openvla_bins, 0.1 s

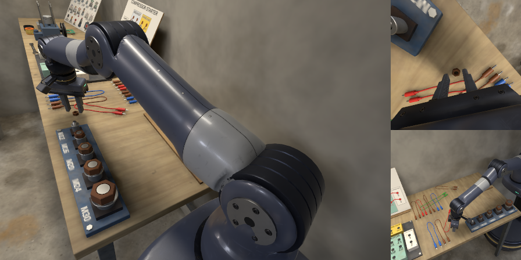R -436 -79 766, -16 70 70, -99 -10 -12, 33. Base. Camera 483, 15 -79 -59

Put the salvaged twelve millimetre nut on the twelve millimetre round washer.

128 129 129 128 128 128 77 128 128 128
